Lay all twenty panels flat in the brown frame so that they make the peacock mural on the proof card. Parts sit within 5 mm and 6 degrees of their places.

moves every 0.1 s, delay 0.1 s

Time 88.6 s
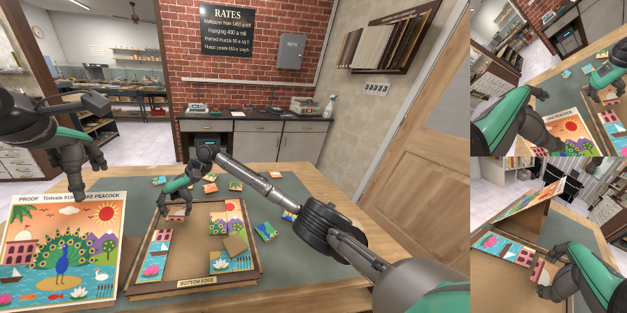C529 R457603339502598483400501495051t516514624i524581626m507581626r490542557l478541552e552575309 L426556319500600500535500406094t515508624i523398625m507399625r490460566l479461559e384540235

R495508497500495501500
hold
hold
hold
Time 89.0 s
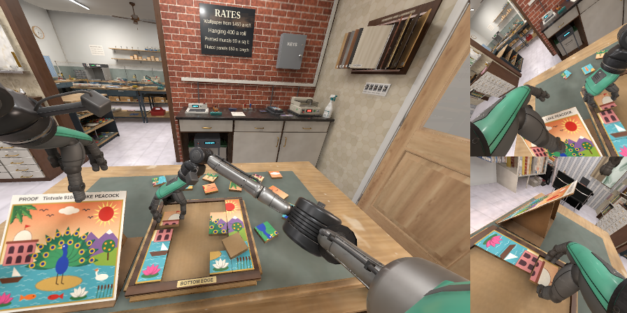C529 R455606338502598482401500488051t516514624i524581626m507581626r490542557l478541552e546575309 L426556319500600500535500406094t515508624i523398625m507399625r490460566l479461559e384540235

hold
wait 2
R501500501
hold
hold
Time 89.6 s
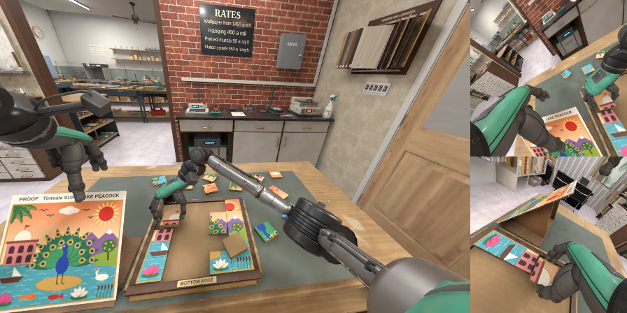C529 R455606338502598483401500488051t516514624i524581626m507581626r490542557l478541552e547575309 L426556319500600500535500406094t515508624i523398625m507399625r490460566l479461559e384540235

hold
R500505499501499499500
R499510498
R499510497
R500507498501500500500
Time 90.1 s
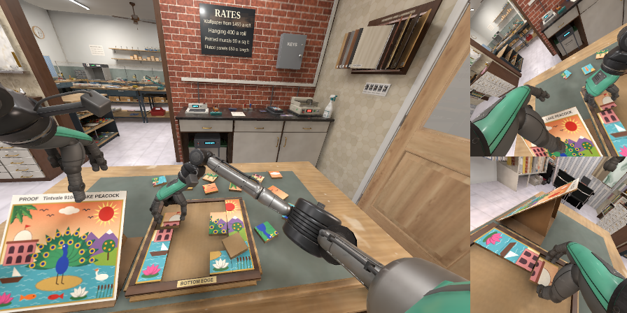C529 R455608338503599483401501487051t516514624i524581626m507581626r490542557l478541552e546576308 L426556319500600500535500406094t515508624i523398625m507399625r490460566l479461559e384540235

R501504498
hold
hold
hold
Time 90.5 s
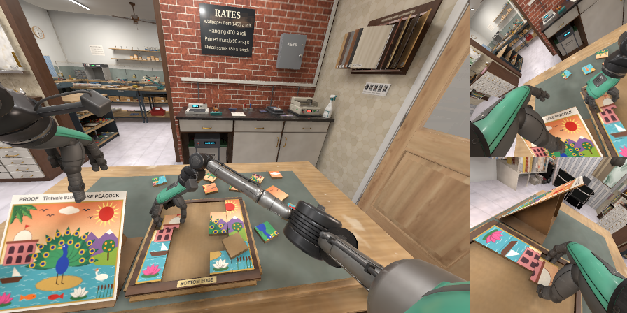C529 R455610337503599484401501487051t516514624i524581626m507581625r490542557l478541552e547577308 L426556319500600500535500406094t515508624i523398625m507399625r490460566l479461559e384540235

R500501499t500504500i500498500m500498500
R501501498t500501500i500501500m500500501
R501501498499500501500t500499500m500501500
R502500499499500503500t500498500i500502500m500502500
R503498501499500508500i500502500m500503500
R502495503499500512500t500497500i500503500m500503500
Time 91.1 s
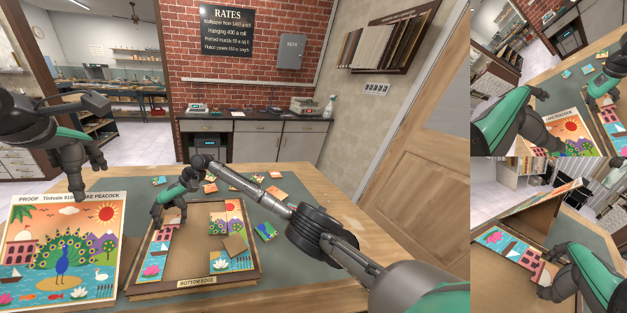C529 R455610337501599484401499487054t515513625i524582626m506582625r490542557l478541552e548578307 L426556319500600500535500406094t515508624i523398625m507399625r490460566l479461559e384540235

R499496502499500510500t500494500i500505500m500505500r500499502l500499502
R495497499499500506500i500504500r500499504l501497503
R490499498499500503500m500502500l500498505
R487500497
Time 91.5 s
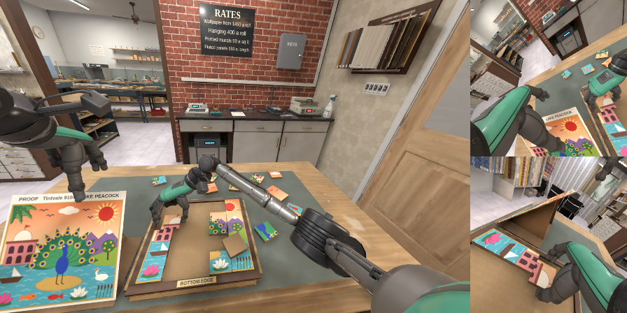C529 R454608337487598482402485487065t515507625i524587626m506587625r490541560l479539554e550581306 L426556319500600500535500406094t515508624i523398625m507399625r490460566l479461559e384540235

R488500497r500500502l501500503
R492499498r500500502l501500502
Rr500500502
R499499500r500500502l500500502
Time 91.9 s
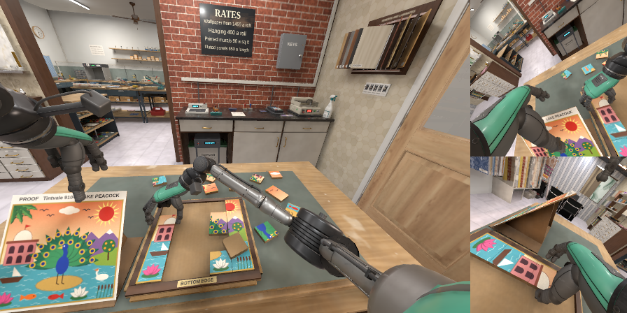C529 R449608336487597482402484487066t515506625i524587626m506587625r490541563l479539558e547581306 L426556319500600500535500406094t515508624i523398625m507399625r490460566l479461559e384540235

Rr500500502
Rr500500502
Rt500497500i500503500m500504500
R502498500
R504496501m500503500
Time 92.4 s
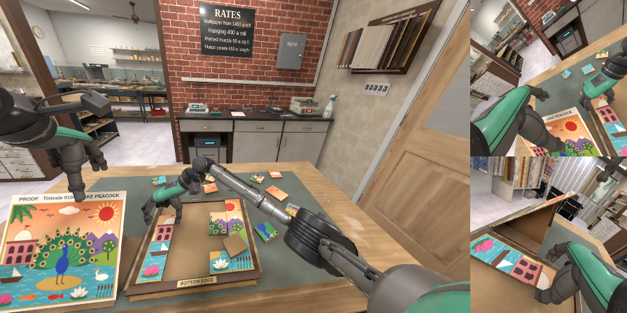C529 R450608336487597482402484487071t515504625i524590626m506590626r490541565l478539559e548581306 L426556319500600500535500406094t515508624i523398625m507399625r490460566l479461559e384540235

R505492502
R507488504501500500500
R517488514502502499500
R529490526503504498500e518489506
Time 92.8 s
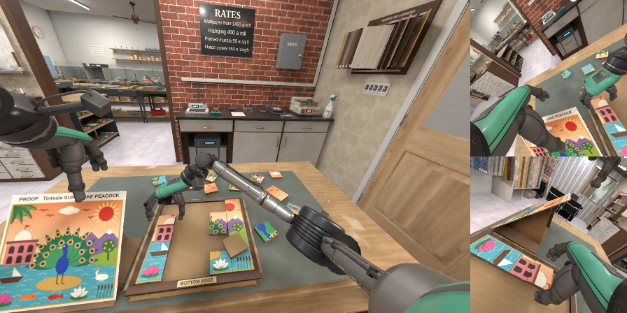C529 R454604339487598483402485488072t515503625i524590626m506591625r490541565l478539559e550579307 L426556319500600500535500406094t515508624i523398625m507399625r490460566l479461559e384540235

R540493536503505497500
R546496540503506497500
R548499542504506496500
R547499542504506496500
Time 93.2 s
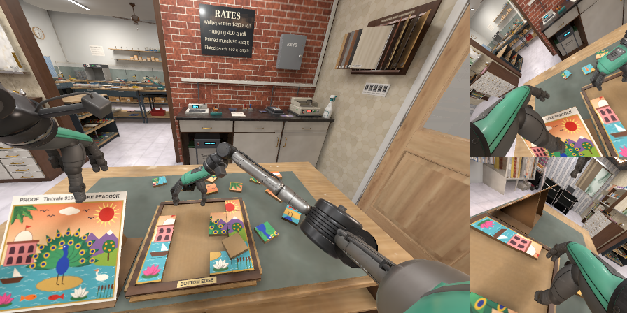C528 R472603356490599489401490496072t515503625i524590626m506591625r490541565l478539559e559575309 L426556319500600500535500406094t515508624i523398625m507399625r490460566l479461559e384541235

R547499542504506496500
R547500542504507496500
R548500542504507495500
R547502541504506495500
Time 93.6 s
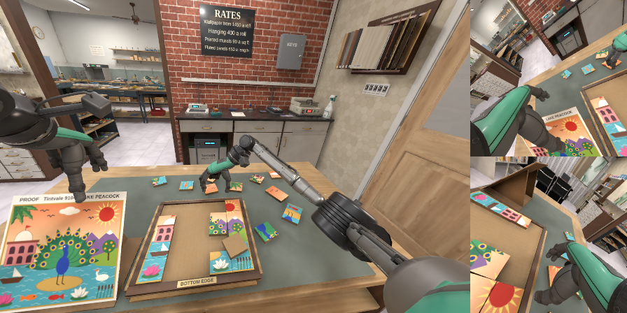C528 R490603372494600495400495504072t515503625i524590626m506591625r490541565l478539559e564572310 L426556319500600500535500406094t515508624i523398625m507399625r490460566l479461559e384541235

R542505538504505496500
R535509531503505496500
R521511519
R509511509502501499500
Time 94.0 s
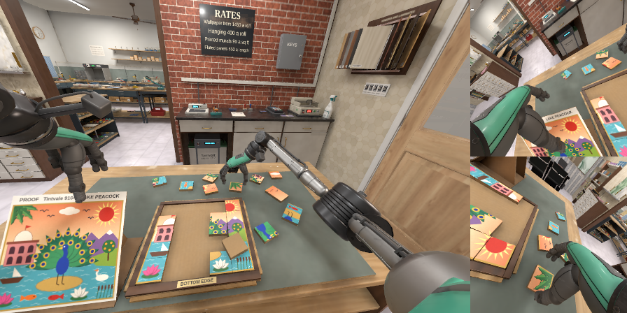C528 R507606387500600499401500512072t515503625i524590626m506591625r490541565l478539559e563566312 L426556319500600500535500406094t515508624i523398625m507399625r490460566l479461559e384541235

R502508502
hold
hold
hold
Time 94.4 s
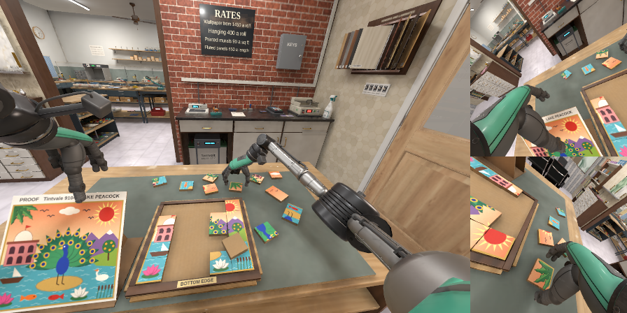C528 R508608388500600500401500512072t515503625i524590626m506591625r490541565l478539559e564567312 L426556319500600500535500406094t515508624i523398625m507399625r490460566l479461559e384541235

R500500500
R500501500t500502500i500498500m500497500
R499505500500500499500i499500500m500499500
R498509499t500506500i500498500m500497500r500500499l500501499
R498510499500499499500t500502500i500497500m500498500r500500501l501500500
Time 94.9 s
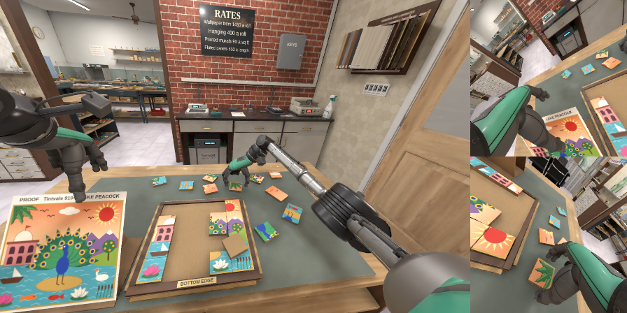C528 R508610388501600500401501512069t515506625i523590626m506589625r490541565l478539559e563567312 L426556319500600500535500406094t515508624i523398625m507399625r490460566l479461559e384541235

R499507500t500503500i500498500r500499500
R499503500t500499500r500500501
R500501500
Rt500499500i500499500
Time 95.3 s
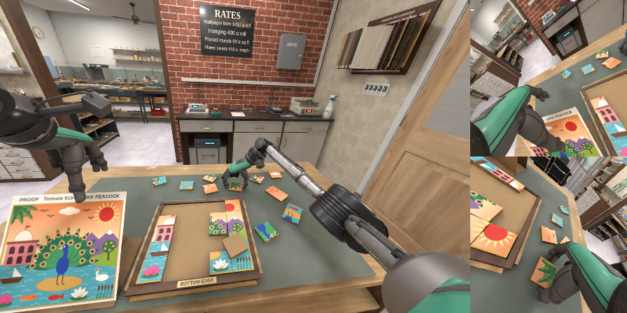C528 R507612388502600500401502511065t515507625i524587626m506587625r490541566l479539560e562568312 L426556319500600500535500406094t515508624i523398625m507399625r490460566l479461559e384541235

hold
Rt500502500m500497500
Rt500508500i500494500m500492500
Rt500511500i500489500m500488500
Rt500510500i500489500
R501498500t500503500i500500499m500499500r500500499
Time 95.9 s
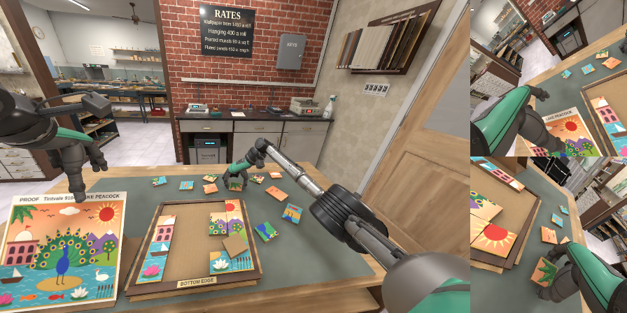C528 R507612388502600500401501511052t515513625i524579626m506580626r490541566l479539560e562568312 L426556319500600500535500406094t515508624i523398625m507399625r490460566l479461559e384541235

R501492500t500507499i500501499m500499499r500500497l500500498
R497485498t501508499e505494502
R485480489500498501500t501508499i500496500m500495499r500500497l501500497
R471479479499496501500t500507499m500493499r500500497
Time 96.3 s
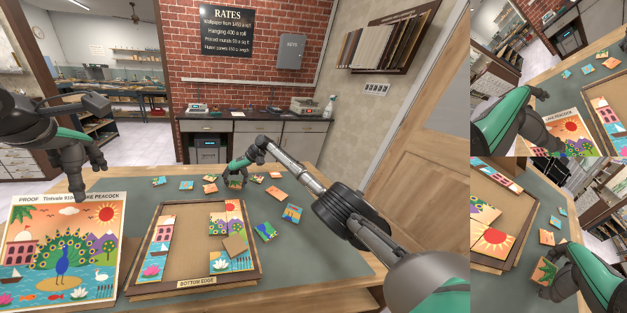C529 R505607386501600500400501510052t515515624i524582625m506581625r490540563l479539557e564566312 L426556319500600500535500406094t515508624i523398625m507399625r490460566l479461559e384540235

R457483471499495500500i499494500l501501497
R448490465500494500500i499496500r500500497
R445496462500493500500
R445498462500493500500t500509499m500496499r500501497l500500498
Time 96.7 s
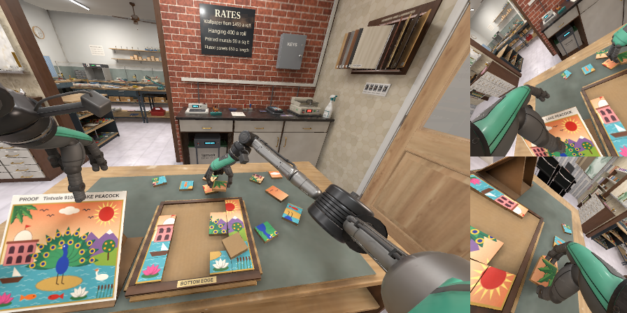C529 R485602372501600500400501501051t515513624i523580625m507580625r490540560l479540554e560569311 L426556319500600500535500406094t515508624i523398625m507399625r490460566l479461559e384540235

R444500462500493501500e478504499
R445501462500493501500
R450502465499493501500i500497500r500501498l500501499
R457504470499494500500
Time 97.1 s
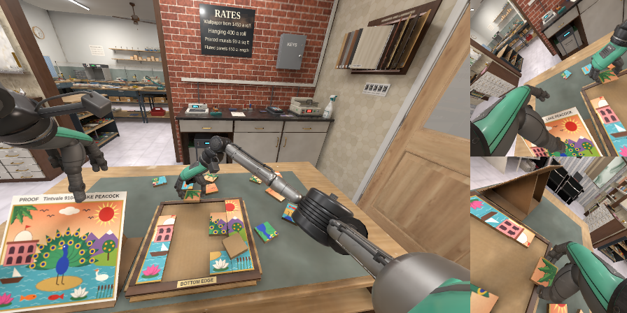C528 R462603357501600500400501491051t515514624i523580625m507580625r490541558l479540553e549571311 L426556319500600500535500406094t515508624i523398625m507399625r490460566l479461559e384541235

R471506480
R485508489500499501500
R495506496
hold
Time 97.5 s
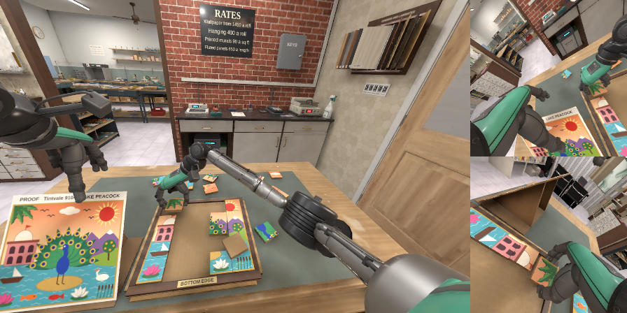C528 R453606351500600500401500488051t515514624i524581625m507580625r490542557l479541552e544572310 L426556319500600500535500406094t515508624i523398625m507399625r490460566l479461559e384541235

hold
hold
R500505500501499499500
R500511500501498499500
R500512500501498499500
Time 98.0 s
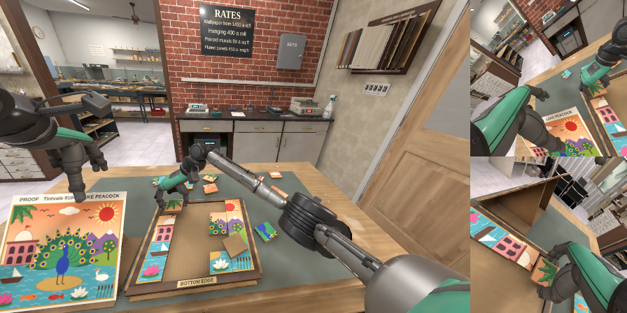C528 R453607351501600500401501487051t515514624i524581625m507580625r490542557l479541552e544572310 L426556319500600500535500406094t515508624i523398625m507399625r490460566l479461559e384541235

R501508500
R500504500
hold
hold
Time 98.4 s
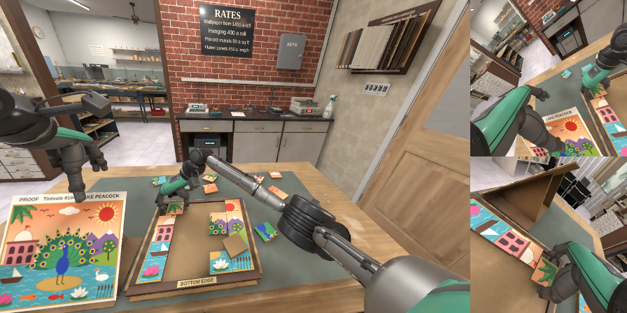C528 R453610351501600501401502485051t515514624i524580625m507580625r490542557l479541552e543574309 L426556319500600500535500406094t515508624i523398625m507399625r490460566l479461559e384541235

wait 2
Rt500506500m500496500l500501499
R501500500t500502500i500499500m500499500l500501500
R501499500500500501500t500499500i500501500m500501500l500500501
R502499500499500503500t500499500i500502500l500499501
R502497500499500508500t500498500i500502500m500502500
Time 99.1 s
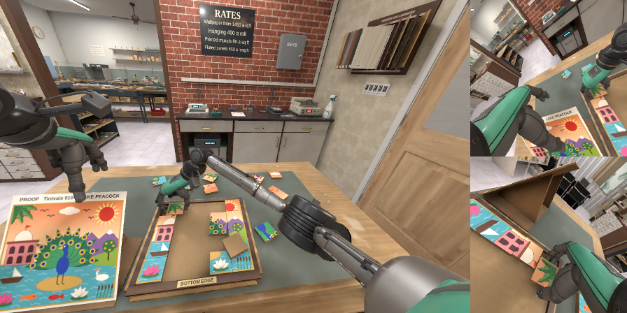C528 R454610351499600501401499486054t515512624i524582625m507581625r490542557l478541552e544574309 L426556319500600500535500406094t515508624i523398625m507399625r490460566l479461559e384541235

R502495500499500512500t500498500i500503500m500503500
R500496500499500511500t500494500i500506500m500506500r500499502l501500501
R496497499499500507500t500495500i500504500l501498503
R489499498499500503500i500503500r500499506
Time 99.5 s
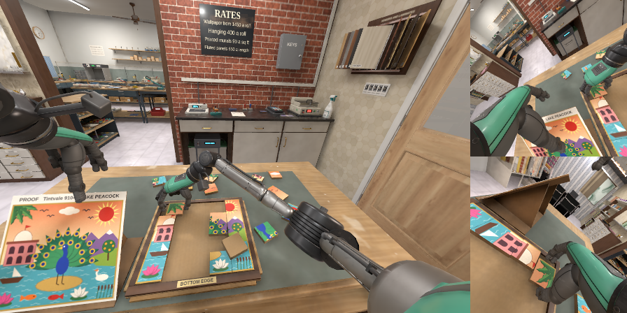C528 R453609351485599499402485486064t515507624i524587626m507587625r490541558l479540554e548578307 L426556319500600500535500406094t515508624i523398625m507399625r490460566l479461559e383541235

R486500497r500499504l501498503
R488500498l500500502
R492499499r500500502l500500502
hold
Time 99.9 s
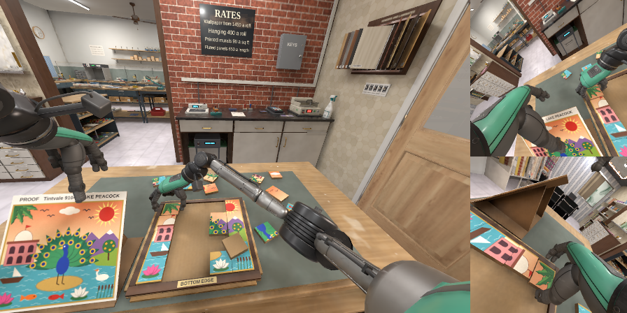C528 R448609350485599499402485486066t515506624i524587626m507587625r491540562l479539557e544577307 L426556319500600500535500406094t515508624i523398625m507399625r490460566l479461559e384541235

Rr500500502l500500502
Rr500500502
hold
Rt500497500i500503500m500503500r500500502l500501501
R502498500
R504496500i500503500
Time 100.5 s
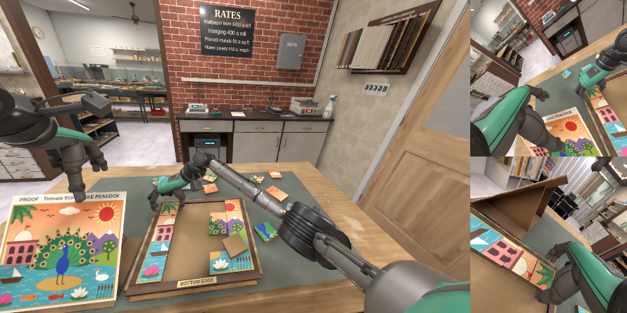C528 R448609350485599499402485486069t515505624i524589626m507589625r491540566l478539559e544577307 L426556319500600500535500406094t515508624i523398625m507399625r490460566l479461559e384541235

R503491501500502500500
R502488504500506500500
R501487513500516499500
R503489523500528497500e509493505
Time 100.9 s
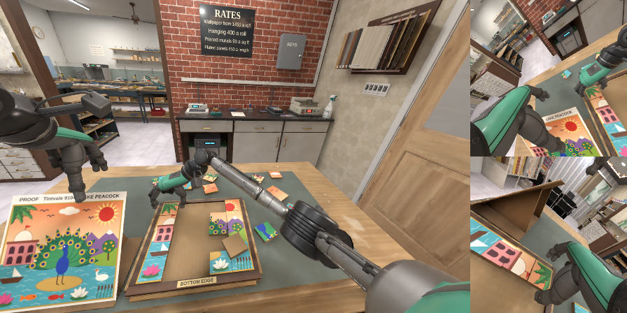C528 R449605352485599500401485492072t515503624i524591626m507590625r491540566l478539559e546576308 L426556319500600500535500406094t515508624i523398625m507399625r490460566l479461559e384541235

R504493530499538496500e507491505
R504497534498544495500e500492504
R504498536498546496500
R504500536498546496500
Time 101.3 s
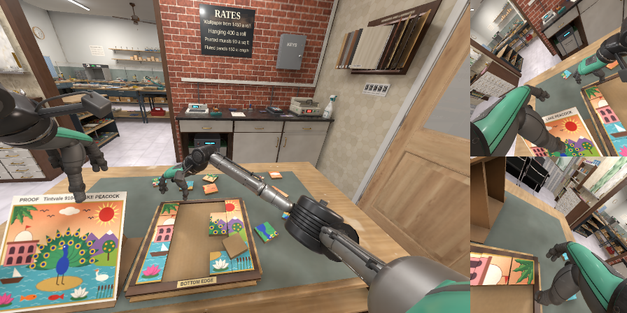C529 R451602365492600504412491547072t515503624i524591626m507590625r491540566l478539559e546573310 L426556319500600500535500406094t515508624i523398625m507399625r490460566l479461559e384541235

R504500537497546496500
R504502536496546496500
R504505532497542497500
R503509527498536498500
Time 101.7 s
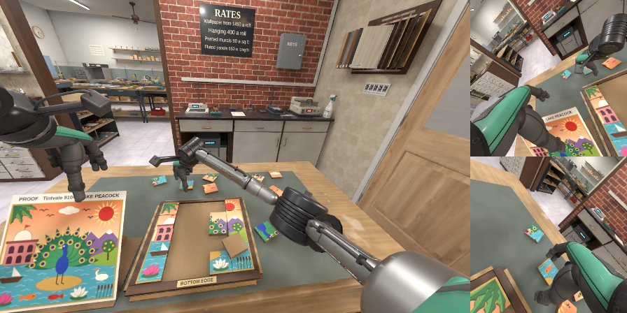C529 R453602380499600501460498591072t515503624i524591626m507590625r491540566l478539559e531566309 L426556319500600500535500406094t515508624i523398625m507399625r490460566l479461559e384540235

R502513517498523499500
R501513507499511499500
R501509502
hold
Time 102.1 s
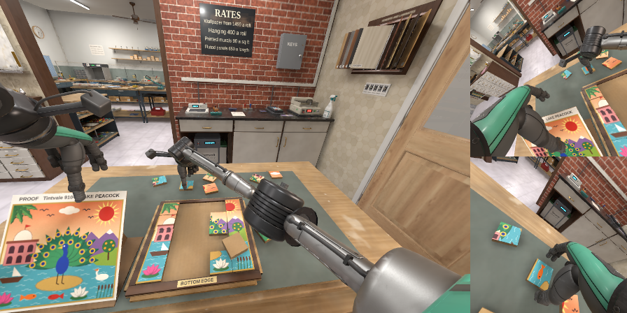C529 R454607387500600499487501599072t515503624i524591626m507590625r491540566l478539559e522562307 L426556319500600500535500406094t515508624i523398625m507399625r490460566l479461559e384540235

hold
hold
hold
hold
R500505500t500503500i500496500m500497500
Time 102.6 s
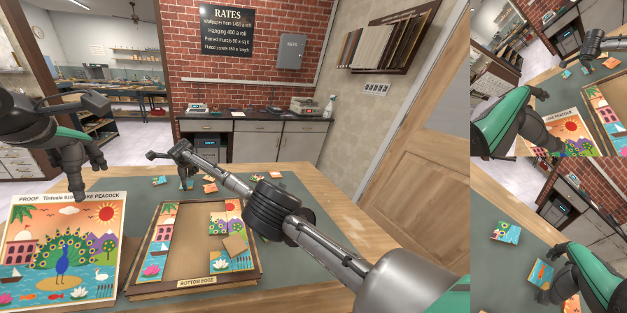C529 R454608387500600500487501599072t515503624i524591626m507590625r491540566l478539559e522562307 L426556319500600500535500406094t515508624i523398625m507399625r490460566l479461559e384540235

R500510500t500505500i500499500m500498500r500500499
R499511499t500502500i500499500r499500500
R499508499501499500500t500502500i500499500m500499500
Rt500506500i500497500m500497500r500500499l501500499
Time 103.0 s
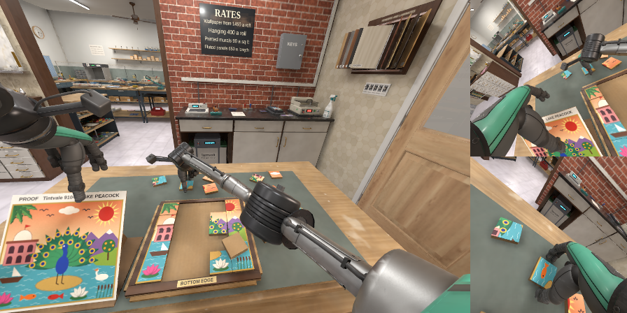C529 R453612387500600500487500599067t515507624i524589626m507588625r490540566l478539559e521563306 L426556319500600500535500406094t515508624i523398625m507399625r490460566l479461559e384540235

R501501500500500500500t500501500i500501500m500499500r500500501l501500500
Rt500499500i500499500
R500500500m499499500r500500501
hold
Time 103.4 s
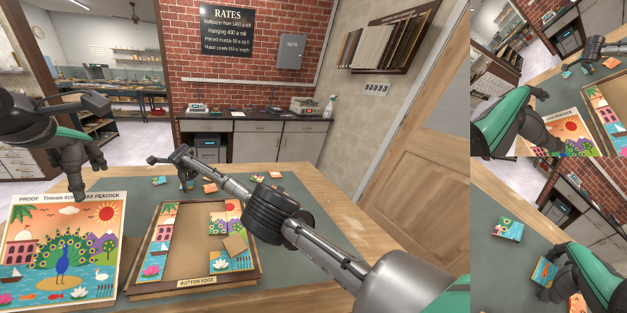C529 R453612387500600500487500599065t515508624i524587626m507587625r490540566l479539559e521563306 L426556319500600500535500406094t515508624i523398625m507399625r490460566l479461559e384540235

hold
Rt500503500i500498500m500497500
Rt500509500i500492500m500492500
R501499500t500511500i500489500m500488500
R500498500t500502500i500499500m500499500
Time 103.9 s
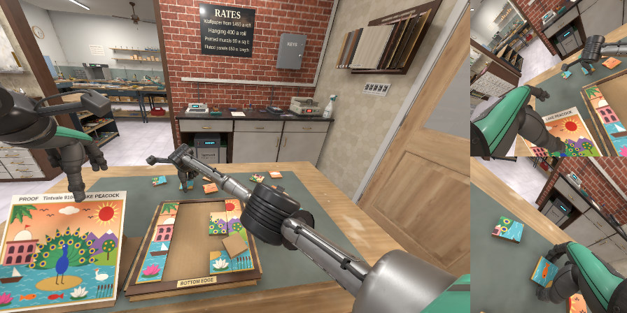C529 R454612387500600500487500599053t515513624i524581626m506581625r490540566l479539559e521563306 L426556319500600500535500406094t515508624i523398625m507399625r490460566l479461559e384540235

R500492500t500505500i500499500m500499500r500500498l500500499
R500485498500499500500t501508499r500500497l500500497
R503480488500493500500i500496499m500496499
R506479476500486500500t500507499i499495499m500495499r500500497e539514511
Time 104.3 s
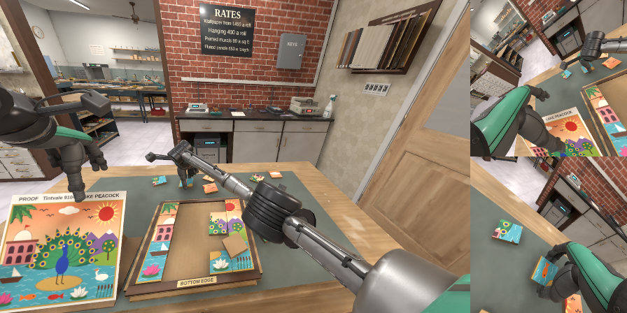C529 R454606385501600500483500599052t515515624i524582626m506582625r490540564l479539557e525564307 L426556319500600500535500406094t515508624i523398625m507399625r490460566l479461559e384540235

R511484463500479500500m500494499r500500497l501501498e550520510
R513490452499474500500t500508499l501501498e553523504
R515495444499470500500i500496500m500496499r500500497l500501498e552523500
R515497441499468500500e549518497
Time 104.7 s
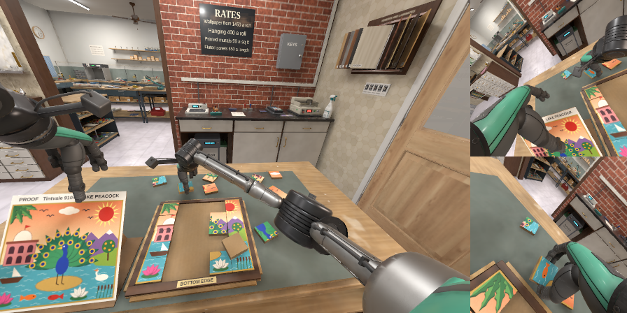C529 R459602366500600501450499586051t515514624i523581625m506581625r490540561l479540555e546573310 L426556319500600500535500406094t515508624i523398625m507399625r490460566l479461559e384541235

R515499440499467500500r500500497l500500498e545514494
R515499439499466500500e540510493
R515500439499466500500r500501498l500501498e536507492
R515500439499467500500
